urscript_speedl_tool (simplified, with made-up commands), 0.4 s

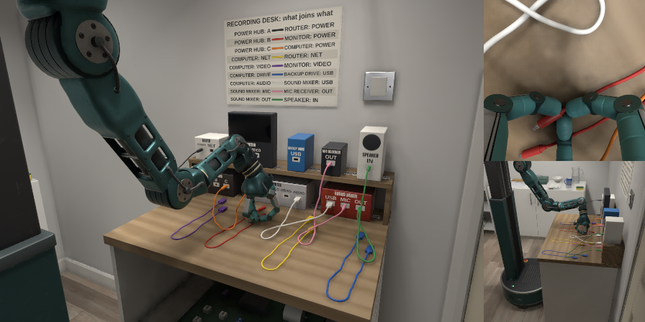R 40 430 883, 0 100 0, -99 0 16, 9, tips 0 -13 137, 10 6 135, -12 7 137. Base. Camera 430, -1 26 97, 100 2 0

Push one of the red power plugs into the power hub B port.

speedl(in_tool([-0.002, -0.002, 0.003, 0.12, -0.19, 0.00]), a=5)
rq_move(255)
set_thumb([0.000, 0.006, -0.005])
set_index([-0.008, -0.003, -0.006])
set_middle([0.008, -0.005, -0.006])
set_base([0.000, 0.000, 0.000])
